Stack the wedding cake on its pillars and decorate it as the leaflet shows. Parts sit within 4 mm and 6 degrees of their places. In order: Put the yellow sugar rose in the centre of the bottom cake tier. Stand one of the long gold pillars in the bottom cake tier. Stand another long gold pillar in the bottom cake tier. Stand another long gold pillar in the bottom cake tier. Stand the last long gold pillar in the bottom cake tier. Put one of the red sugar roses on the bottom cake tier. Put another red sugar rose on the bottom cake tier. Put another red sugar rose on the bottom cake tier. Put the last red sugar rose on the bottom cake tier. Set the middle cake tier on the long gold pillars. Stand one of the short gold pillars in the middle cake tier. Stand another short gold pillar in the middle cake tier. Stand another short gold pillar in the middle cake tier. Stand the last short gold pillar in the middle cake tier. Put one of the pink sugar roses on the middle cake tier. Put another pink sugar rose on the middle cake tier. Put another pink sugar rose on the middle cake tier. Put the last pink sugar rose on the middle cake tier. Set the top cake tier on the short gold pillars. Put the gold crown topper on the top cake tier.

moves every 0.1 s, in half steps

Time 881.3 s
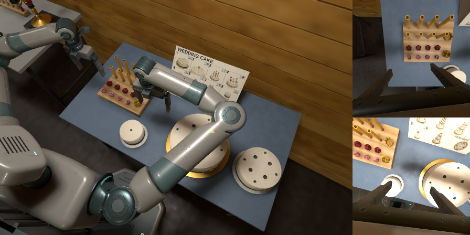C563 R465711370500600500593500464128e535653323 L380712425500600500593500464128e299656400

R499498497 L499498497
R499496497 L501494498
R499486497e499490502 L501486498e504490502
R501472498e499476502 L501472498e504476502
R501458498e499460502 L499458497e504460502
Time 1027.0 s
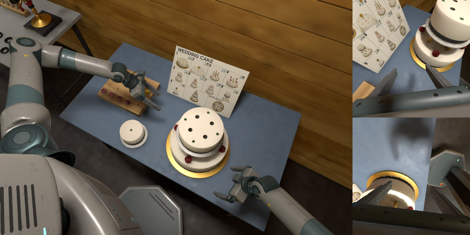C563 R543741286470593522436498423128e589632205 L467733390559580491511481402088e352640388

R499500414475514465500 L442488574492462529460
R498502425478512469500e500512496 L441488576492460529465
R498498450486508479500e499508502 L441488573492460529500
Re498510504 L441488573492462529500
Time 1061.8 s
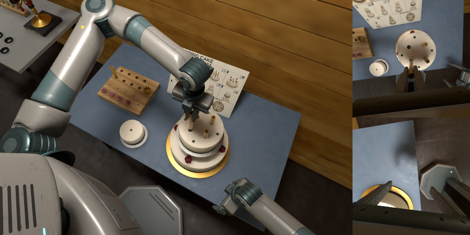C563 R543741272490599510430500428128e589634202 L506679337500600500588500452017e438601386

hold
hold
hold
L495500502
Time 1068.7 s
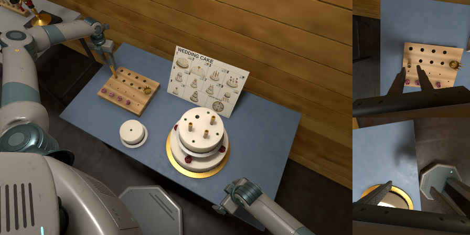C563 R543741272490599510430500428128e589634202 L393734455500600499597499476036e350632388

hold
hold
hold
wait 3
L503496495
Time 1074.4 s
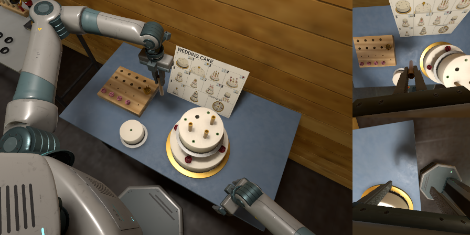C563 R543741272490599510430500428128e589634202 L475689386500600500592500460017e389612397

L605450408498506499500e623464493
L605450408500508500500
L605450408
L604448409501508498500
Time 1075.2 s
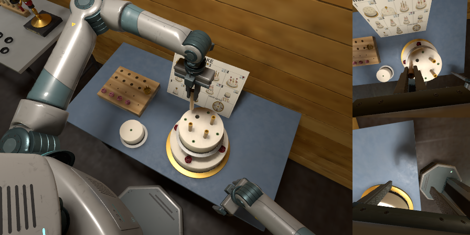C563 R543741272490599510430500428128e589634202 L510674357500600500588500453017e429601390

L549524456
L522532478
L506522492499502497500
hold
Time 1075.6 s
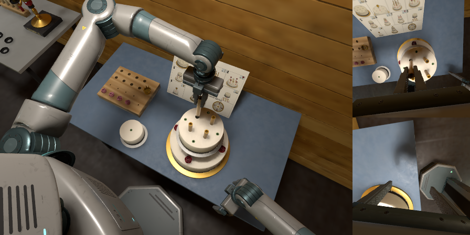C563 R543741272490599510430500428128e589634202 L515678353500600500588500452017e437603387

hold
hold
hold
hold
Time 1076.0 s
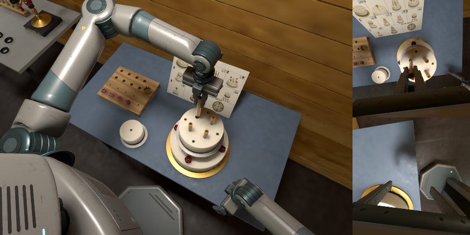C563 R543741272490599510430500428128e589634202 L515678353500600500587500451017e437603387

hold
L494498504
L494498504
hold
hold
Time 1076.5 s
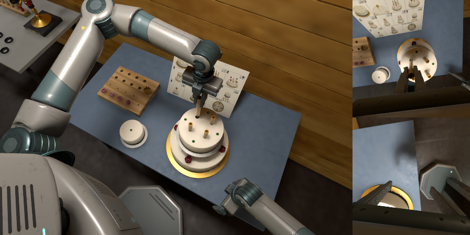C563 R543741272490599510430500428128e589634202 L515678353500600500587500451017e437603387

hold
L497508501
L496518503
L495524502
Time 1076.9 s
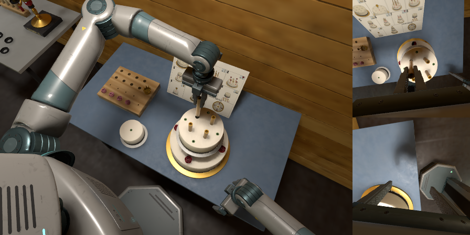C563 R543741272490599510430500428128e589634202 L515680353500600500587500451017e437604387

L496522500
L496520498
L498518499
L498520499
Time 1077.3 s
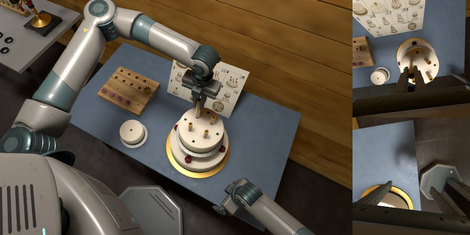C563 R543741272490599510430500428128e589634202 L514684353500600500587500451017e437606388

L498524499
L496536500
L496548500
L496560500e508532502
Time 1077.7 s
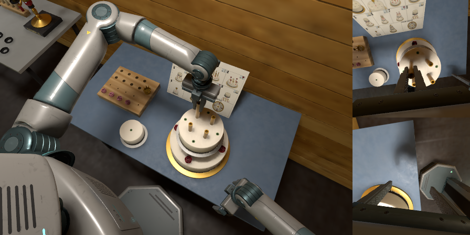C563 R543741272490599510430500428128e589634202 L514690353500600500587500451017e437609388

L497566501
L498566499
L498562499
L498550499
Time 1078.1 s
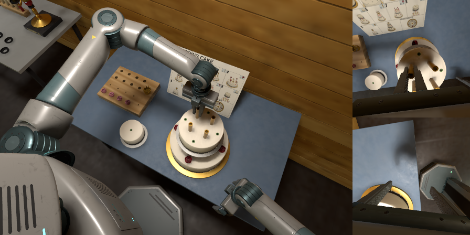C563 R543741272490599510430500428128e589634202 L515701353500600500587500451017e439615389

L496538500
L496524498
hold
hold
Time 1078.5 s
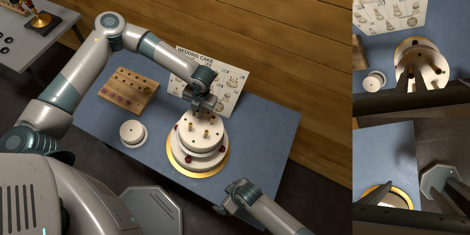C563 R543741272490599510430500428128e589634202 L514705353500600500587500451017e439618389

L497500501
hold
hold
hold
L498500499500500500513
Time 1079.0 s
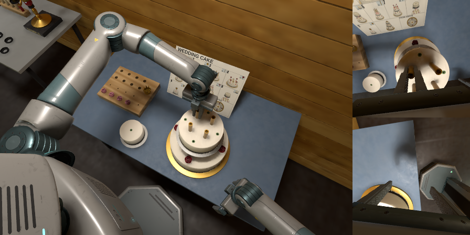C563 R543741272490599510430500428128e589634202 L514705353500600500587500451017e439619389

hold
hold
hold
L496482500
L496458500
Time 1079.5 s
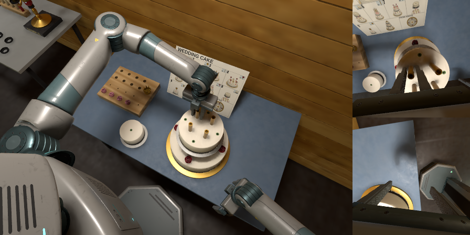C563 R543741272490599510430500428128e589634202 L515705353500600500587500451030e439619389

L496424500e495454497
L493394501
L474390511500496500500
L441416528500492500500
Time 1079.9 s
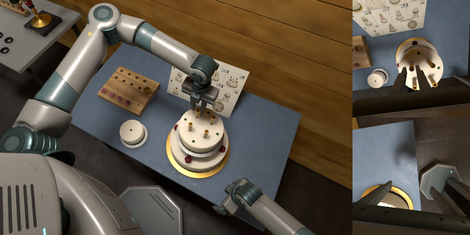C563 R543741272490599510430500428128e589634202 L514691354500600500588500452030e437610389

L409458546500486500500
L390498558500482500500e388502535
L381526563500478500500e380512533
L378540564499478502500
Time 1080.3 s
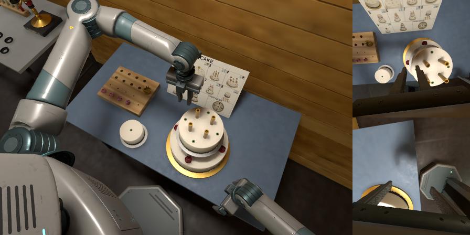C563 R543741272490599510430500428128e589634202 L498688362501600500592499460030e420608394

L379544562499478502500
L380546560499478502500
L380546560500478500500
L379546562500476500500
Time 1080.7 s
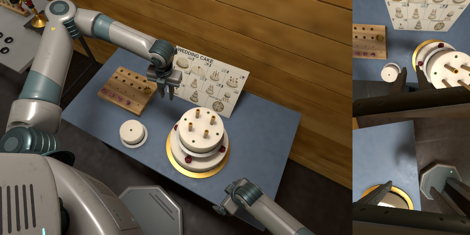C563 R543741272490599510430500428128e589634202 L479695373500600500596499472030e398613397

L379544562500476500518e374530497
L381544563502478501500e375526490
L382544561502478501500e380526484
L382544561501478503500e383528479
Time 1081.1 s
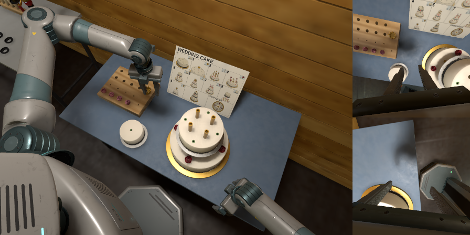C563 R543741272490599510430500428128e589634202 L460703383501600500599499484048e377618396

L382546561499478502500e386528473
L382548561500478500500
L383554559500476500500
L388562558502476501500
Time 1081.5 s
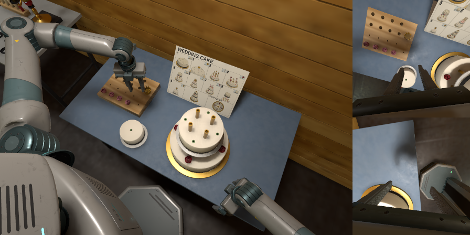C563 R543741272490599510430500428128e589634202 L441711394501600500600499497048e357623391

L395574552502478501500
L406588549502478501500
L418602542502478501500
L431612535500478500500e480524490
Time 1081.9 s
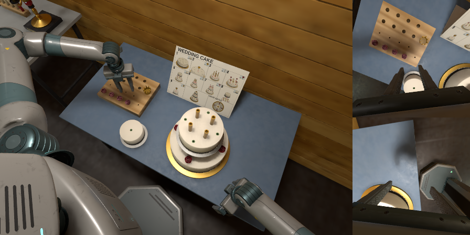C563 R543741272490599510430500428128e589634202 L425725402500600500600500510048e346628386

L446622527500478500500
L461628519502478501500
L475620510502480501500
L487602504502482501500
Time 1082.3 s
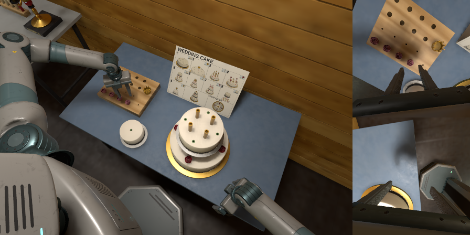C563 R543741272490599510430500428128e589634202 L417745406500600500598500522048e347633387

L493570501
L498538499
hold
L499502497501498498500
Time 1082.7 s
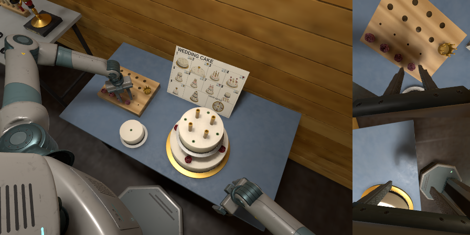C563 R543741272490599510430500428128e589634202 L416755406500600500596500527048e350637388

hold
hold
L502510496
L503522495
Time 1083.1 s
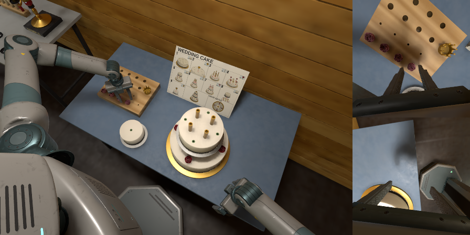C563 R543741272490599510430500428128e589634202 L416755406500600500596500528048e350637388

L503536495
L501540498
L500536500
L501528498e521508508
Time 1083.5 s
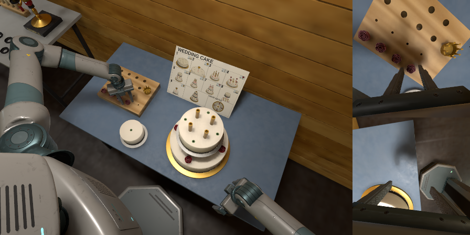C563 R543741272490599510430500428128e589634202 L417761406500600500596500528048e353640389

L499518497
L499508497
hold
hold
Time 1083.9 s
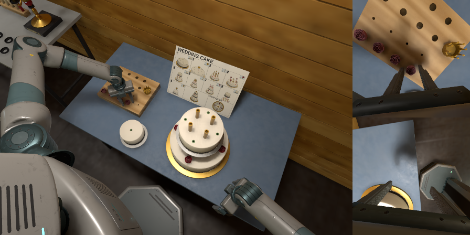C563 R543741272490599510430500428128e589634202 L417764406500600500596500528048e354640389

hold
L499498497500500500479
hold
L501500498
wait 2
L498500499500500500496
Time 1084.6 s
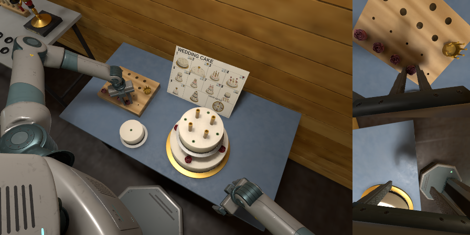C563 R543741272490599510430500428128e589634202 L417764406500600500596500528030e355640389

hold
hold
L498472499
L499442497
L504404496
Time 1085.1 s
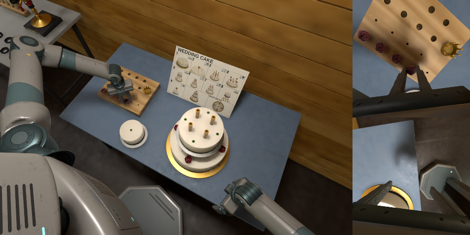C563 R543741272490599510430500428128e589634202 L417759406500600500596500528030e353639389

L512380490
L531374478500504500500
L552380464499510502500e506462505
L577398449499514502500
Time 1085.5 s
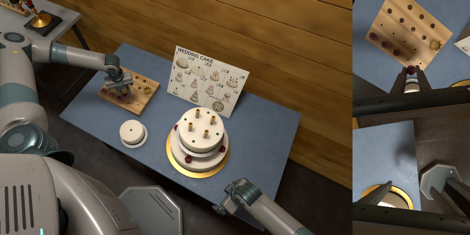C563 R543741272490599510430500428128e589634202 L422739403501600500597499525030e348633387

L595414441499518502500
L603426433500518500500
L605430430500520500500
L606430428500520500500e595476534
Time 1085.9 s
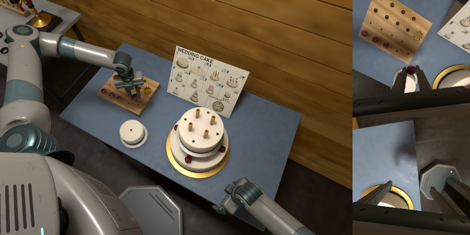C563 R543741272490599510430500428128e589634202 L439727392500600501599500515030e357629391

L608432429500520500500e604472533
L608432429500520500500e611470529
L608432429498520499500e618468524
L607432431498520499500
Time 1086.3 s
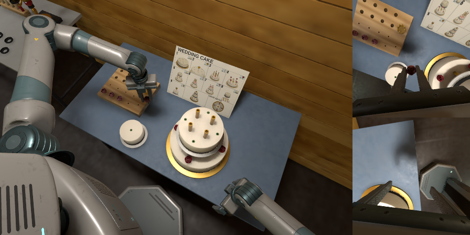C563 R543741272490599510430500428128e589634202 L457716381500600500600500503030e374624396

L607432431498520499500
L608432429500518500500
L608432429500518500500
L608430429500520500500e628458495
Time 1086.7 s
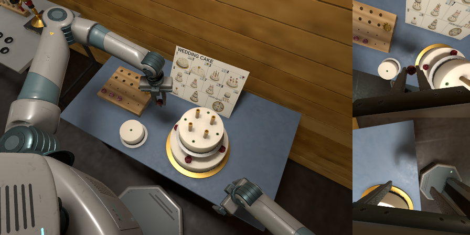C563 R543741272490599510430500428128e589634202 L474705370500600500600500493030e394619398

L607432431500520500500
L607432431498520499500
L607432431498520499500
L605432430500520500500
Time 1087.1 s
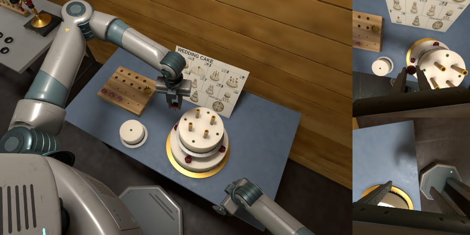C563 R543741272490599510430500428128e589634202 L492695359499600500598501481030e414612396

L607430431501520498500e616460465
L605430430501518498500e616460458
L605432430501518498500e612460451
L605434430499518497500e610464446
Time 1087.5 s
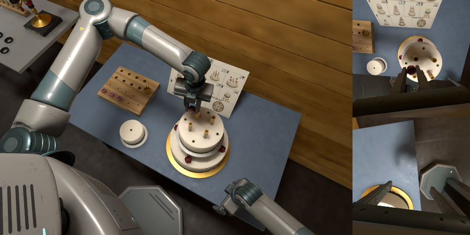C563 R543741272490599510430500428128e589634202 L510683348500600500596500471030e434605389

L607438431500520500500
L609454430500520500500
L609480430501520498500
L592530439499520497500
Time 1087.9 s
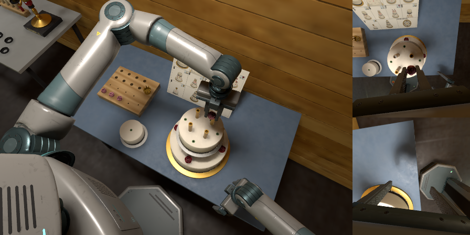C563 R543741272490599510430500428128e589634202 L528677336499600500592501460030e452602379

L568572454499518497500
L540590473499516497500e547560479
L517584488501512498500e528552489
L504556497501508498500e513532496
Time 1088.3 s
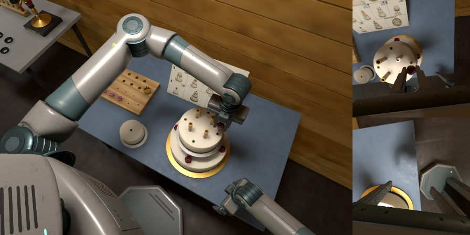C563 R543741272490599510430500428128e589634202 L535691332500600500588500453030e462610374

hold
hold
hold
hold
hold
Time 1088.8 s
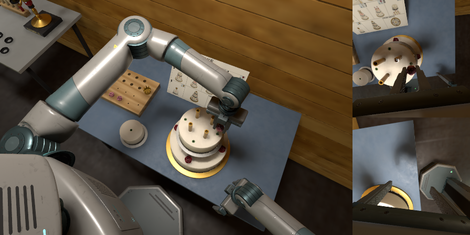C563 R543741272490599510430500428128e589634202 L535693332500600500587500452030e462611373

L497508501
L497518501
L497524501
L497522501
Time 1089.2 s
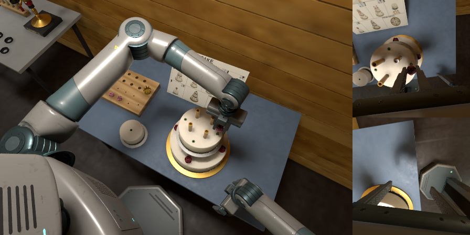C563 R543741272490599510430500428128e589634202 L535695332500600500587500452030e463613373

L497520501
L498518499
L498520499
L498522499
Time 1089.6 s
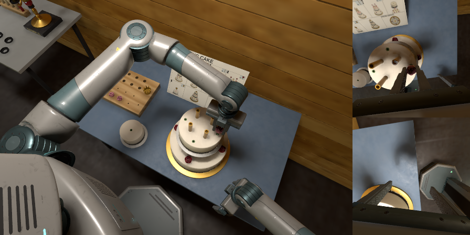C563 R543741272490599510430500428128e589634202 L536699332500600500587500452030e463615373

L497530501
L496534500
L496534500
L496530500
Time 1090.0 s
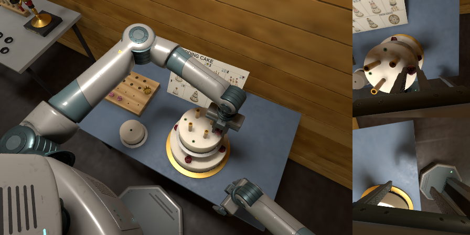C563 R543741272490599510430500428128e589634202 L535704332500600500587500452030e464619374

L497520501
L498514499
hold
hold
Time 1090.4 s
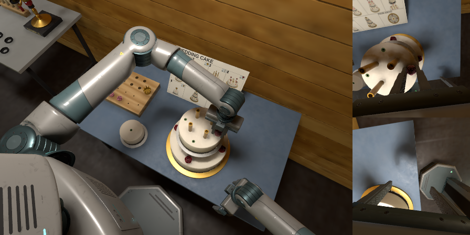C563 R543741272490599510430500428128e589634202 L536707332500600500587500452030e464621373

hold
L496500500500500500513
hold
L497498501
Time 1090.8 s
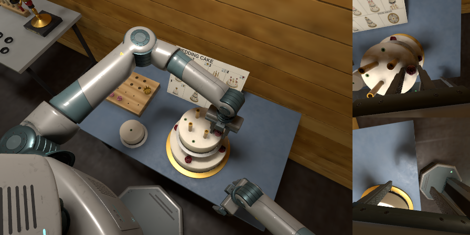C563 R543741272490599510430500428128e589634202 L536708332500600500587500452043e464621373

hold
L497492501
L496468500
L496438500e496462500
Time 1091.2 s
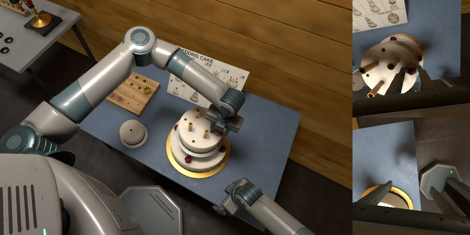C563 R543741272490599510430500428128e589634202 L536706332500600500587500452043e464620374

L492400503e487440503
L483376507e479426505
L463368519e460426518
L441376533500498500500e437430531
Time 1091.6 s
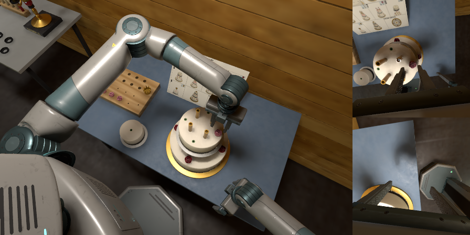C563 R543741272490599510430500428128e589634202 L534689333500600501587500452043e460609375

L411414551500492500500e413450548
L391456566500486500500e394472558
L381502572499482502500e384500565
L378534573499480502500e383520562
